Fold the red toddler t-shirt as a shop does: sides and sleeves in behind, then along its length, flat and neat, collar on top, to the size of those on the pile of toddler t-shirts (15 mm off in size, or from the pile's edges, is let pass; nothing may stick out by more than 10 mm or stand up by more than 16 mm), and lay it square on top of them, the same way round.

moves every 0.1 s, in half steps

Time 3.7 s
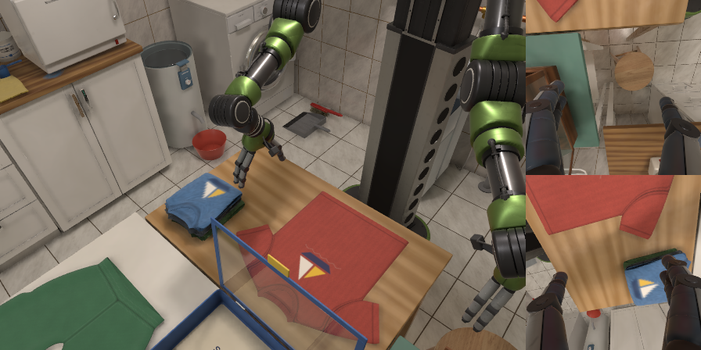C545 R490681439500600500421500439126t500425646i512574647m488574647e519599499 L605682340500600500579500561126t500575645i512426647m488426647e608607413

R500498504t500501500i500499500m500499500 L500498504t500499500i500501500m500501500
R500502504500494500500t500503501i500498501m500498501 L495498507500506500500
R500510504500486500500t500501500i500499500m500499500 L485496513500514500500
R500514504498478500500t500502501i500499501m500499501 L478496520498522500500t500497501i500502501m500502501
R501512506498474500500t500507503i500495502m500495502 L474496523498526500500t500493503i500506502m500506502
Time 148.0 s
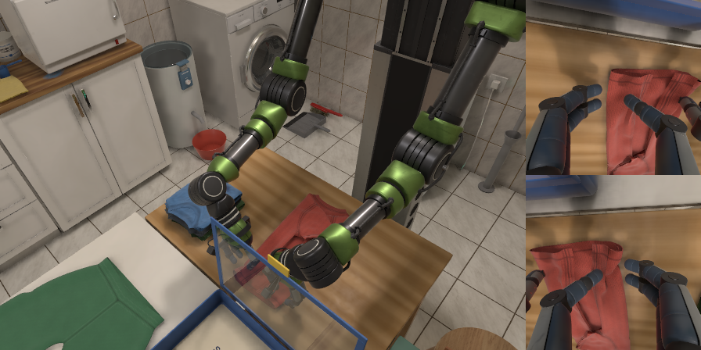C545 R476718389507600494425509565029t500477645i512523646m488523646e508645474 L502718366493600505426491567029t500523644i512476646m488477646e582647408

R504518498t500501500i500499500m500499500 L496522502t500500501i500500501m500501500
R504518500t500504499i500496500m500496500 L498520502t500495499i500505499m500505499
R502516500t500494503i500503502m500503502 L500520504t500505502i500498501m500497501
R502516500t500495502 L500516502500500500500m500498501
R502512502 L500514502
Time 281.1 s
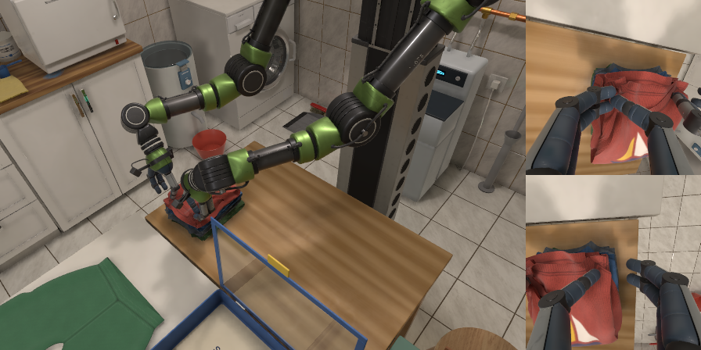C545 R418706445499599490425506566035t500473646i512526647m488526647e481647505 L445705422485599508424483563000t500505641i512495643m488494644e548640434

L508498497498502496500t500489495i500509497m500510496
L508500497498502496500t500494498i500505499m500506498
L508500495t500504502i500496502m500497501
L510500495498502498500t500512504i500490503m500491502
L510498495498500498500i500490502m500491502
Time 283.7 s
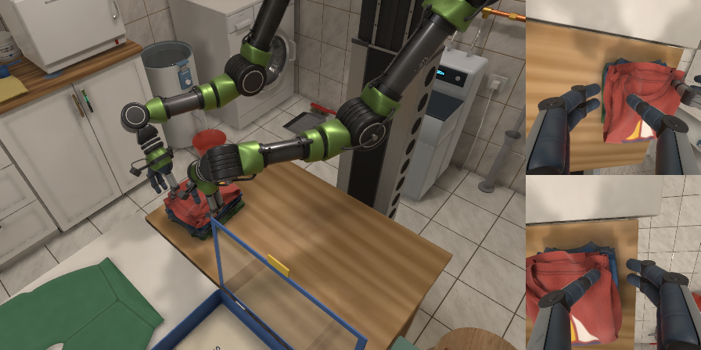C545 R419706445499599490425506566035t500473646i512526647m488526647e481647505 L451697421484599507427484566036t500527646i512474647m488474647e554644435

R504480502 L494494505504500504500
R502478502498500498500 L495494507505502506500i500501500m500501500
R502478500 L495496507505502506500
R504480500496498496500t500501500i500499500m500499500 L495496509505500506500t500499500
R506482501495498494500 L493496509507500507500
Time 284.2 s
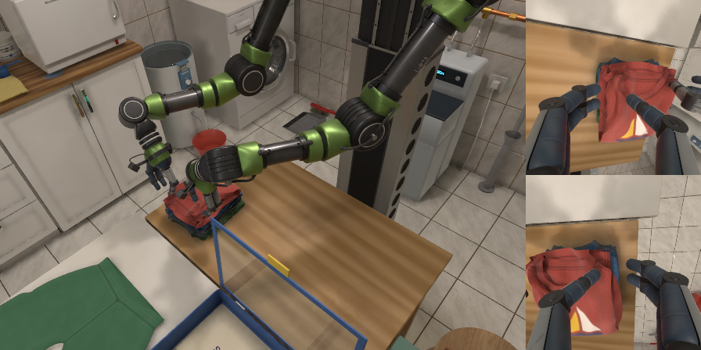C545 R419702445500599488425508566035t500474646i512526647m488525647e481647506 L449696422481598510428479566035t500526646i512475647m488475647e554644435

R508482501491498491500 L491496511507500509500i500501500m500501500
R514480501489500485500i500499500m500499500 L491498511509500511500
R520480500484498481500t500501500 L489498513511500511500t500499500
R526480502482498478500t500504499i500497499m500497499 L489498513511502513500t500496499i500503499m500503499
R528482501480498476500t500502500i500498500m500498500 L489498513511502513500t500499500i500501500m500501500
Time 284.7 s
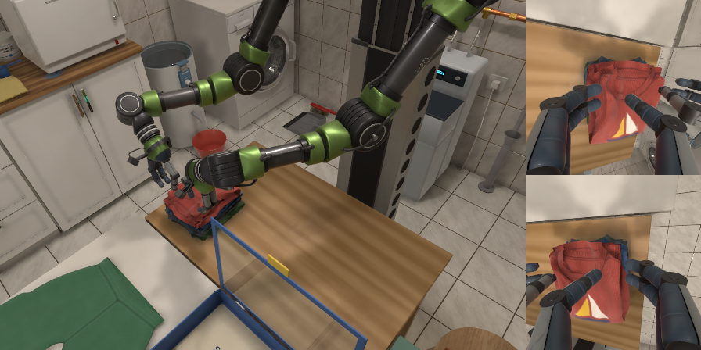C545 R422697445513597478426525563030t500476645i512524646m488523646e480647507 L445696425473595518430468564030t500524645i512476646m488476646e554644435

R530486501480498476500t500504499i500497499m500497499 L491498511511502513500t500496499i500503499m500503499
R528490499482498478500t500499500i500500501m500500501 L491500511511500511500t500501500i500501500m500501500
R526496502488498481500 L493504509509500511500t500501500
R522504502493498485500m500501500 L497508506509500507500m500499501
R518514502495498490500 L498516504509500505500
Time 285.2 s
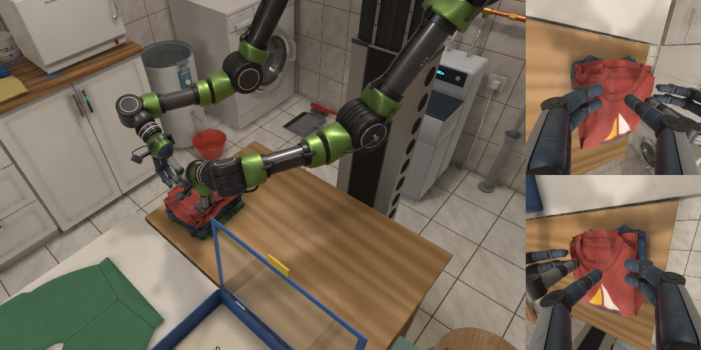C545 R428697445528591468431542558030t500476645i512523647m488523647e479647509 L443697427466591525433458562030t500524645i512477646m488477647e554644434

R512520501497500494500 L500520502506500503500
R508524501500500496500 L502524500
R504524502 L506524497
R500522504 L508522495
R500518502 L508518497
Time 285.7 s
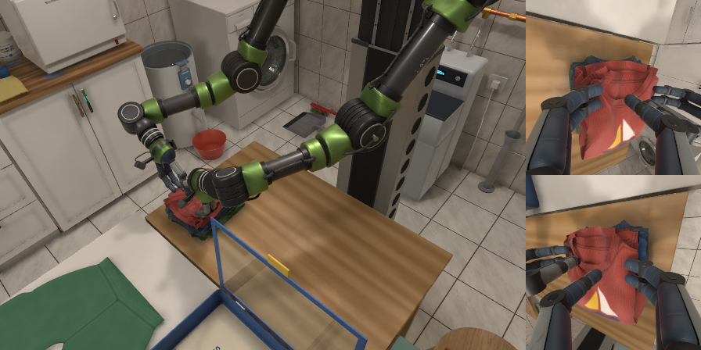C545 R429702445530590467432544558030t500476645i512523647m488523646e478646509 L443702427465590527434456561030t500524645i512478646m488477647e554643433

R502514502 L506514497
R502510500 L504512500
R502508500 L504508500i500499500
R502506500 L504506500
Ri500500499
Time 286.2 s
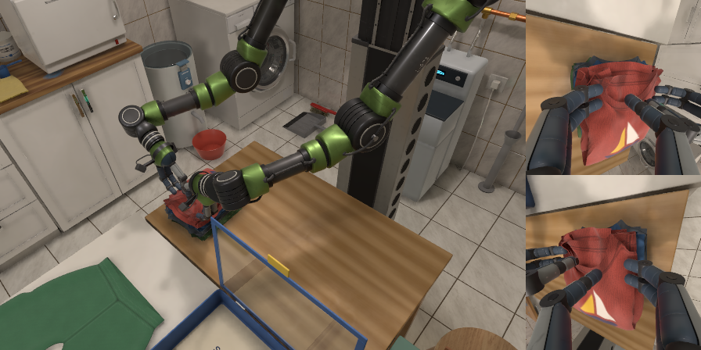C545 R429705445530590467432544558029t500476645i512523647m488523646e478646509 L444705427465590527434456561030t500524645i512477646m488478647e553643433

Lm500499500
Rm500501501
Li500499501
Lm500498500
Ri500501501
R504500502 L502502502
Rm500502501 Lm500497500
Ri500501501 Lm500497501
hold
R504496500i500502500 L504494500
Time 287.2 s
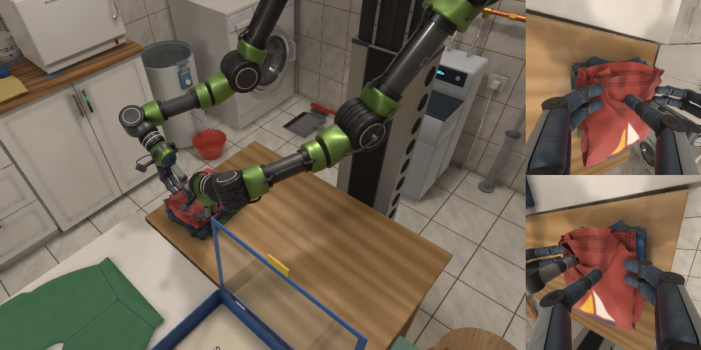C545 R429705445530590467431544558029t500476645i512522647m488522647e478646509 L444705427465590527434456561030t500524645i512477647m488478646e553643433

R504490500500500502500i500502500 L504488500m500497501
R504482500498500504500m500502500 L504482502i500499500m500497501
R506476501m500502500 L504476502
R508472503499500506500i500500501m500501500 L504472504
R509472505501500508500i500499500m500499500 L507470505500500500500m500501500
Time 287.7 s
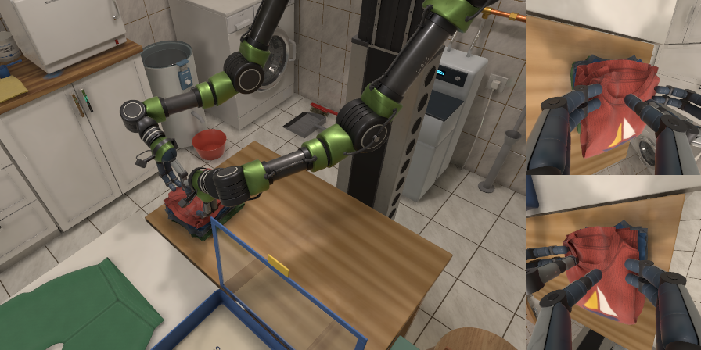C545 R429701446527590467430542558031t500476645i512524647m488524647e480647510 L444701427465590527434456561031t500524645i512477647m488475647e554644433

R513472509501500510500 L511470511498500498500
R517474512501500510500 L515472515i500501500
R522480518503502508500 L522480520
R526488522 L526488524
R528496525502500504500 L531494529
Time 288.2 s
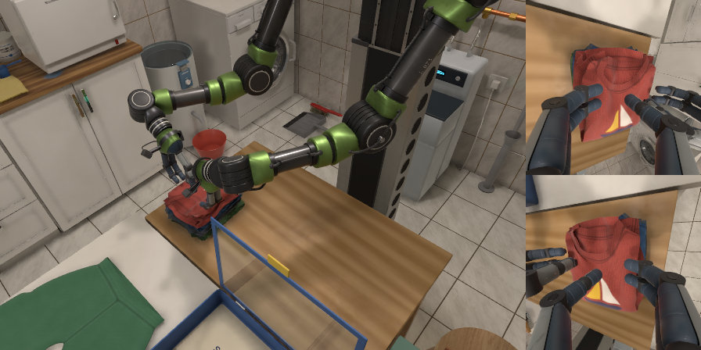C545 R433697449521592468428537559030t500476645i512523647m488523647e487651513 L448697431466591526433458561030t500524645i512477647m488476647e559647436

R531498527 L531498533
R529500527 L531500533
R525500526 L527502530
R520508522500500498500 L524508522
R516516517498500496500 L519516514502500502500
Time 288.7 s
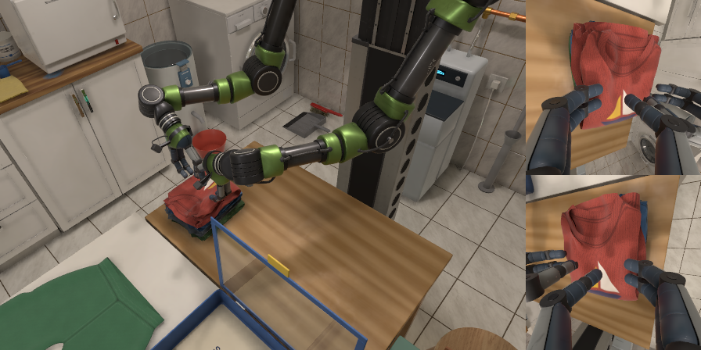C545 R438697455521592468428537559030t500476645i512523647m488523647e493654516 L454697437466591526433458561030t500524645i512477647m488476647e566651440

R511522511495500494500 L513520507
R507522507495500494500 L510524503502500502500
R501520506497500494500 L508524499
R498518504497498494500 L508522499
R498516502499498494500 L506518497
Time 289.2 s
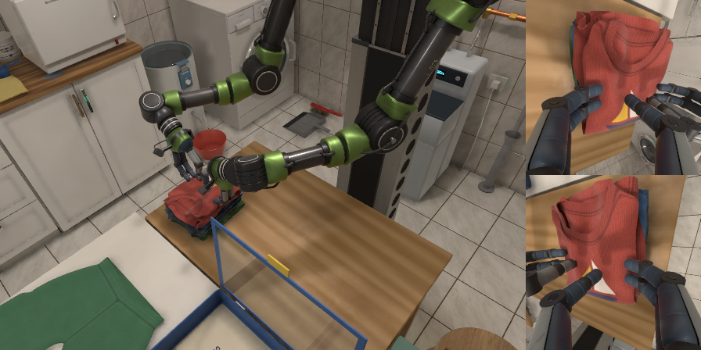C545 R438702456526590466430542557030t500476645i512523647m488523647e493654517 L455703438465590527434456561030t500524645i512477647m488477647e567652441

R502516502 L504516498
R502512500 L504514500
R504510500 L502510500
Li500499500
hold
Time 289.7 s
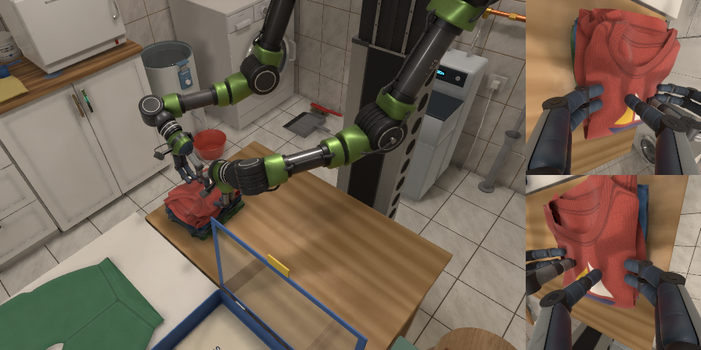C545 R438705456527590466430542557029t500476645i512523647m488522647e491654517 L455705437465590527434456561029t500524645i512479646m488478646e567652440

R504500498m500501500 Li500498500
R506500495
R508500495 L502502502m500498501
R510500495 Li500497501
Rm500501500 Lm500497501
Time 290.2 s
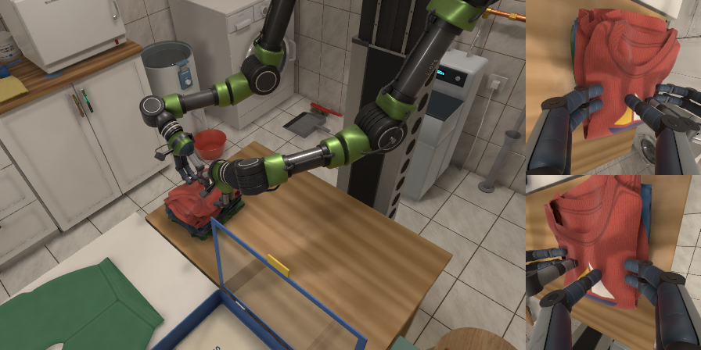C545 R439705456527590466430542557030t500476645i512523647m488523647e492654516 L455705438465590527434457561029t500524645i512478646m488478646e567652440

Rm500501500 L502502502i500497501
Ri500501500 Li500497501
Rm500501500 Lm500497501
Li500497501
Lm500496501
R502496500 L502498502
R502490500 L502494502
R502486500498500502500 L502488502498500500500
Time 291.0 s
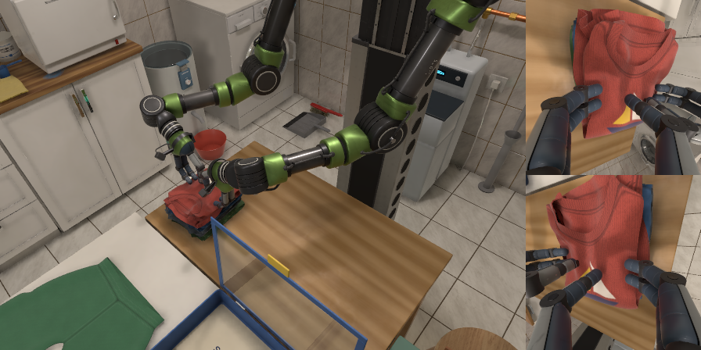C545 R439704455527590466430542557030t500476645i512523647m488524646e492654516 L455704438465590527433457561031t500524645i512476647m488476647e567652440

R504484500 L504486502i500497500
R504480500498500504500m500500501 L504480502496500500500i500498500m500498501
R504478500501502506500m500499500 L504478502496500500500i500500499
R506476501501502508500i500499500m500499500 L504474504494500503500i500502500m500501500
R508474503501502510500 L507474507490500503500m500502499
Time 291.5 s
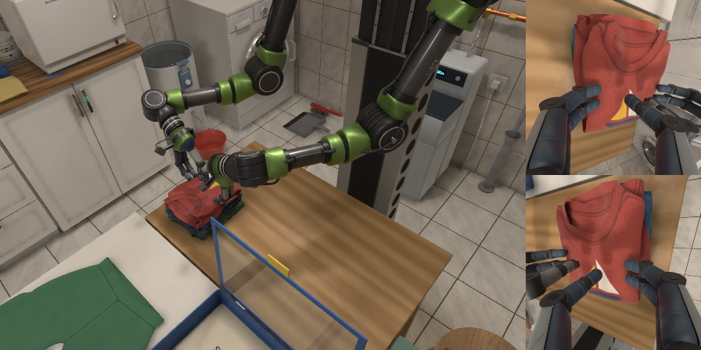C545 R440700455523591466429539558030t500476645i512523647m488523647e494655517 L455700438465591523434458562032t500524645i512476647m488475647e568652441

R512474503501500510500 L509474511488500503500m500503499
R514476505501500512500 L511476515486500503500
R517478506501500512500 L512478517486500501500m500501500
R517480508499502512500 L512480519486498501500
R519484512499502510500 L514484521486498501500
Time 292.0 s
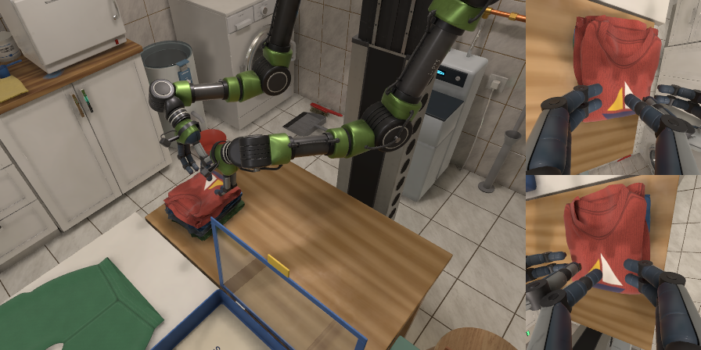C545 R442695457514593466426533558029t500477645i512523646m488523647e500656519 L457695441463592513434464566030t500524645i512477647m488477647e572654444

R521486514497502510500 L518488524488498501500
R523488512499500510500 L519490526488500499500
R523492510499500510500t500498501 L517492527490500497500
R518494504t500496501 L510494521492500497500t500503501
R512498501500502504500t500495501
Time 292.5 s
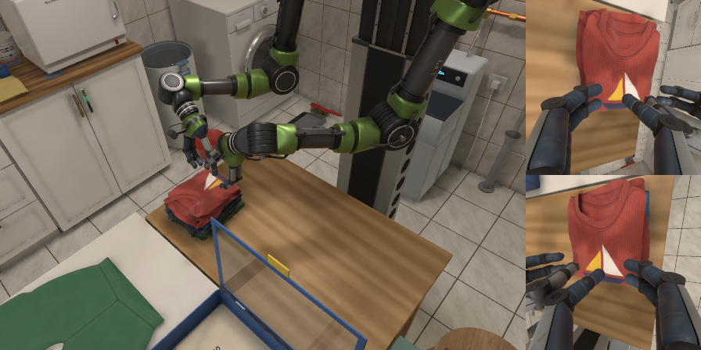C545 R446694460509593463424530558026t500479645i512523646m488523647e507658522 L460693445463593508433468567027t500521645i512477647m488477647e577656447

R508498495t500494501 Lt500505501
Lt500506501
Rt500493500 L499502508
Lt500506500
R500498496t500493500 L502500502t500506500
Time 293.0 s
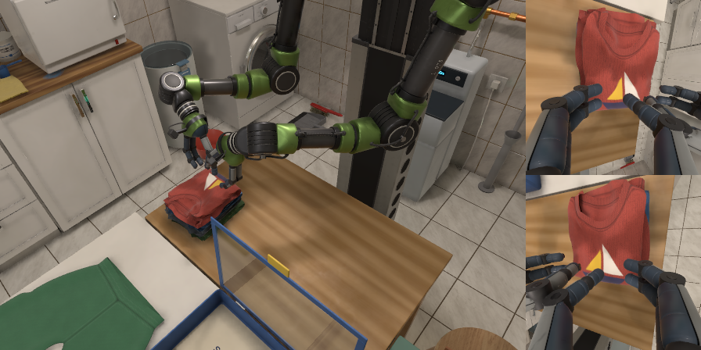C545 R446694460509592463424531558027t500478645i512523646m488523647e507658523 L461693445463592508433467567029t500522646i512477647m488477647e577656447

R490498497506502503500t500492500 L503500492498500496500t500506500
R480496498 L504500482t500506500
R472496499506502503500 L506498473500500496500
R472498497506502501500t500501500 L503498468502502498500t500499500
R471498493t500504500 L497496466504500498500t500496500
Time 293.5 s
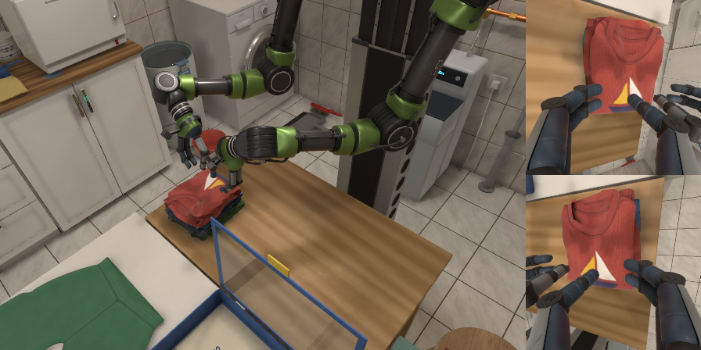C545 R440693460508594466424528559034t500472646i512523646m488523647e503657521 L461693440464593509433468567034t500528646i512477647m488477647e576655446

R471498487504500500500t500505500 L491498467504500498500
R472498482504500498500 L487498467506500497500
R470498477504500496500 L483500465506500497500
R469498473506500495500i500501500 L479498464506500497500
R467500469505500493500 L476498462506500495500
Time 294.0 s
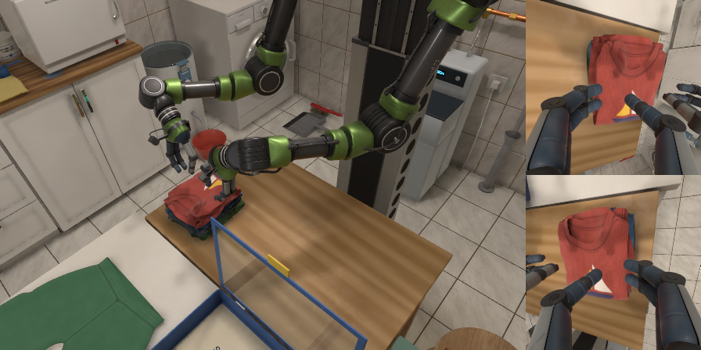C545 R433693455510595469425528560030t500476646i512523647m488523647e495655517 L457693432467593513432467566031t500525646i512477647m488477647e570653442

R467500467505500493500t500499500 L474500462506500495500
R469500467503500494500 L475502464506500495500
R469500467503500494500i500501500m500501500 L473502464506500497500t500501500i500499500m500499500
R471500469503500494500 L473500468506500497500
R473500470503500494500 L475500470504500498500
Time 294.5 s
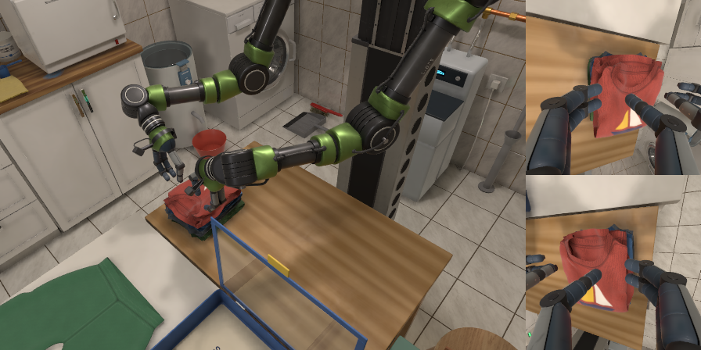C545 R425694448516595472427530561032t500475646i512524647m488524647e484649511 L450694424470594517431466564032t500525646i512476647m488476647e561648436

R484498479504500496500 L484500479
R493498491502500498500
hold
hold
hold
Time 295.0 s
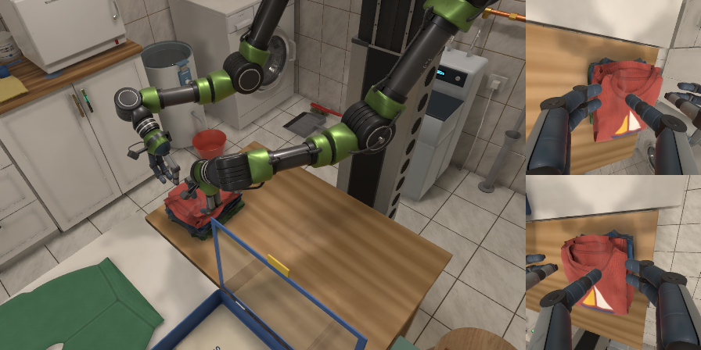C545 R424694446518595473427531561032t500475646i512524647m488524647e480647509 L448694422470594518431466564032t500525646i512476647m488476647e558646434

R501498494498500496500i500499500m500499500 L498498502504500504500t500499500i500501500
R501498488495498492500t500501500 L492498503509502507500t500498500m500501500
R502500484493498489500t500504499i500497499m500497499 L488500501513502511500
R504502484491498489500t500501500i500499500m500499500 L488500501513500511500i500501500
R502504484493500489500t500503499i500497499m500497499 L488502501513500511500i500501500m500501500
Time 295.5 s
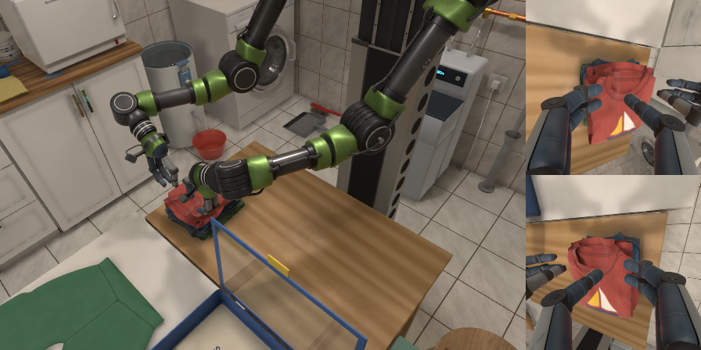C545 R424695443524592469429538559028t500477645i512522646m488522646e477645507 L446694423465590525434457562030t500524646i512477647m488477647e557645433

R503504486493500489500t500499500i500500501m500500501 L488502503513500511500
R505506487493500489500 L490506503511500509500
R505508489493500489500 L490508503511500507500
R507512491495500488500 L492512505509500505500
R507514493497500490500 L494514505506500503500
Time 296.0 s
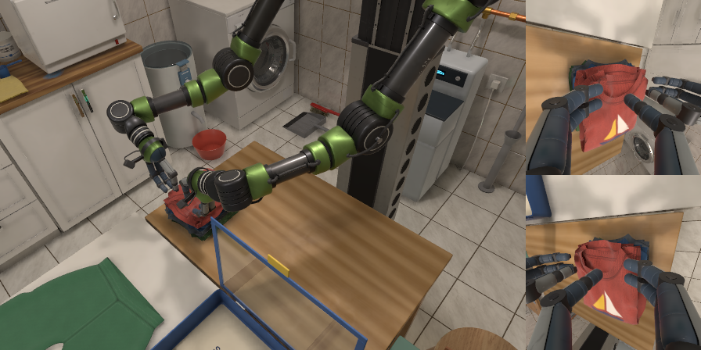C545 R424697440533588465433548557029t500477645i512522647m488522647e473642506 L443696424460586532437449558029t500524646i512477647m488477647e555644431

R506516495497500492500 L496516504504500502500
R506518497 L496518504504500502500
R506518497 L496520502504500500500
R504518500 L494520503
R502516500 L494518501502500498500
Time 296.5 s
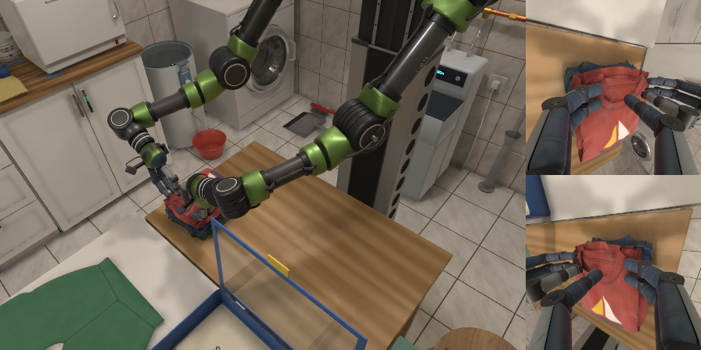C545 R425701440535587464434550556029t500476645i512522647m488522647e470640505 L441701425460585534437447556029t500524646i512477647m488477647e552641430

R502514500500500500500 L496516500
R502512500 L498514500
R504510502 L500510500
R504508502 L502510500
R504506502m500500499 L504508500
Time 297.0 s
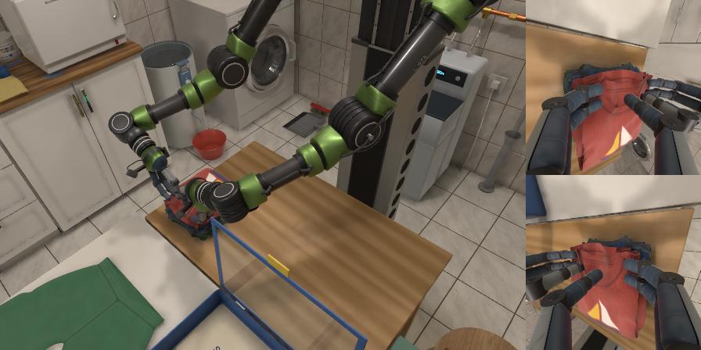C545 R425704440535586464434550556028t500476645i512522647m488522647e469639504 L440704425461585535436447556029t500524646i512478647m488478647e549639429

R504504500
L502502500
Rm500502500
Rm500502501 L502500502
Ri500500499m500503501
Li500499500
Lm500498501
R502502500m500503501 L502502502
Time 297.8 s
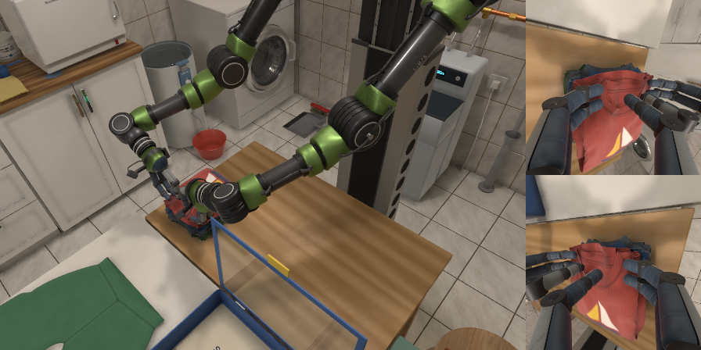C545 R425705440535587464434550556028t500476645i512522646m488521646e469639504 L440705425461585535436448556028t500524646i512478646m488479646e549639429

hold
Rm500503502
L504502500m500497501
Rm500504502
Li500498501
Lm500496501
Rm500505501
L502500502
L502498502
Rm500506502 L502492502i500497501m500495501
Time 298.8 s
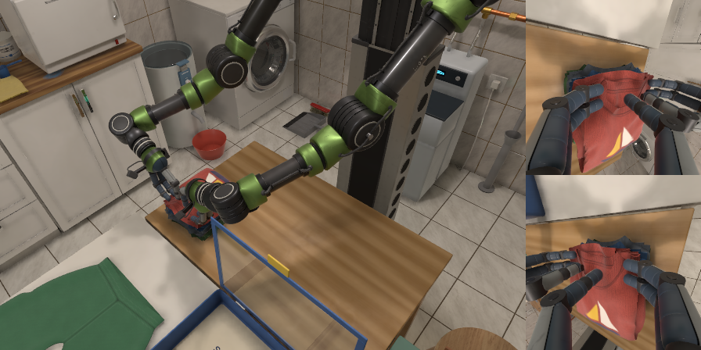C545 R425705440535587465434550556028t500476645i512522646m488521646e468638504 L440705424461585535436448556028t500524646i512478647m488479646e548638429

L504482502498500500500i500497500
L506472503496500500500t500501500i500496500m500495501
L509464505494500499500i500498500
L513462509490500497500t500503500i500498500m500498500
Rm500506502 L517462514487500495500m500500499
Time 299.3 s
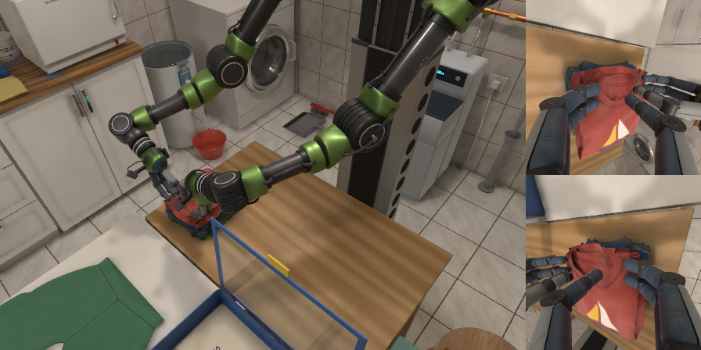C545 R425705440535587465434550557028t500476645i512522646m488521647e468639504 L442699425462587530435451559034t500525646i512475647m488474647e552642431

Rm500507501 L524466520485500491500t500502500
L525476526485500489500
L525486530485500487500t500502500i500498500m500498500
L527496534487500485500
L528498538486498483500t500503500i500497500m500497500
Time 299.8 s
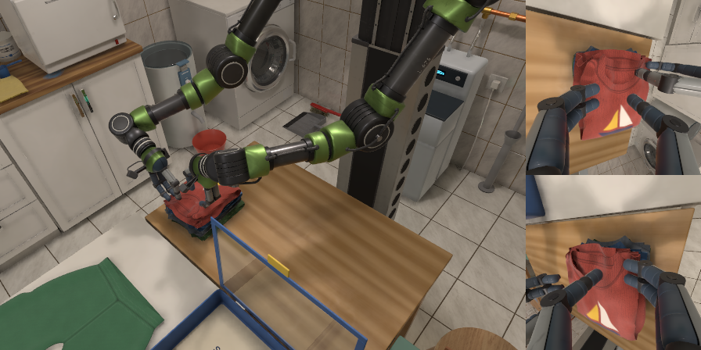C545 R425705440535587465434550557028t500476645i512522646m488522646e468638504 L447695431470593520431464564038t500528646i512473647m488473646e557646437

Rm500507502 L532502543486498483500i500498500m500498500
L532502545484498483500t500502500m500498500
L534504545487500485500
L534504545487500485500t500501500i500499500m500499500
L534504543489500487500
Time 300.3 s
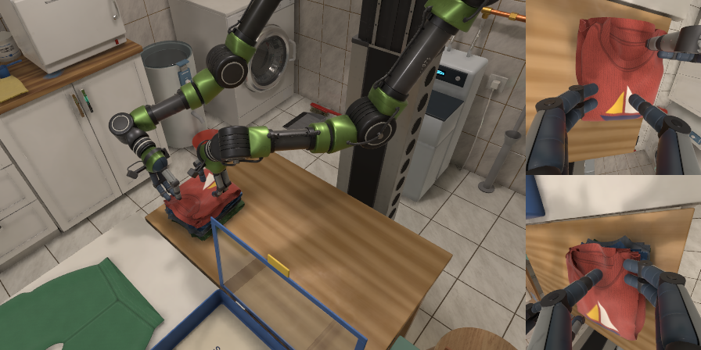C545 R425705440535587465434550557028t500476645i512522646m488522646e468638504 L454696441482598509427480566043t500530646i512471647m488471647e561649443

L534506541489498487500
L532506537491498489500
L529508533493500491500
Rm500507503 L527510530495500490500
L523514528495500492500
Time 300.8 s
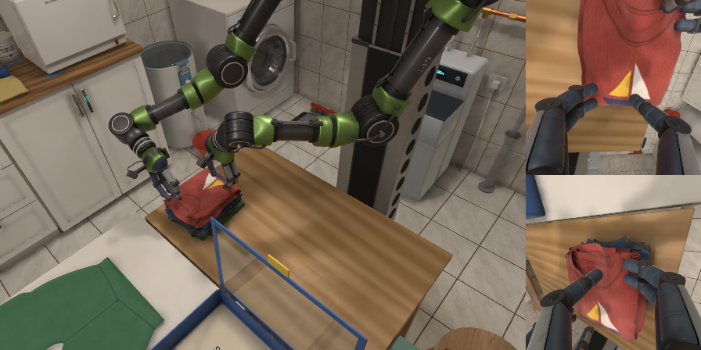C545 R425705440535587465434550557028t500476645i512522646m488522647e468638504 L460698449490599503426490566043t500531646i512470647m488470647e565651447

L518518522497500492500
Rm500507502 L511520515497500494500
L507522507499500494500
R504502500 L502524502499500494500
L502522500
